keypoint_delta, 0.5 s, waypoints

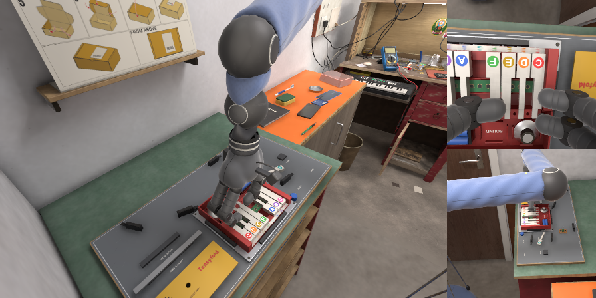R 21 443 341, -4 100 -6, -69 -8 -72, 32, tips 0 -28 159, 15 27 160, -15 26 161. Camera 524, -3 60 80, 100 4 0

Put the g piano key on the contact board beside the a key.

R571489608522512488406482519t500478517i500524517m500523517
